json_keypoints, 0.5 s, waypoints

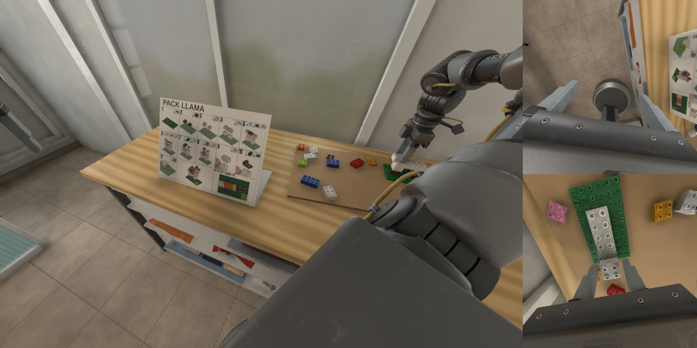R 190 -785 97, 0 0 -100, -54 84 -1, 44. L 608 169 303, 0 0 -100, 0 -100 0, 110. Base. Head -39 43. Camera 114 -53 489, 57 -46 -68, -63 -78 0
{"right": {"points": [189.2, -784.8, 217.1, 207.0, -812.2, 97.3, 172.5, -758.5, 96.9]}, "left": {"points": [607.9, 168.8, 422.5, 608.3, 103.8, 302.6, 608.3, 233.8, 302.5]}, "base": [0.0, 0.0, 0.000], "head": [-0.683, 0.750]}

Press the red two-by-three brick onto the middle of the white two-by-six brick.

{"right": {"points": [218.0, -770.6, 247.5, 240.0, -793.3, 127.5, 195.4, -747.7, 127.6]}, "left": {"points": [608.0, 169.1, 422.3, 608.4, 104.0, 302.4, 608.4, 234.0, 302.2]}, "head": [-0.680, 0.750]}
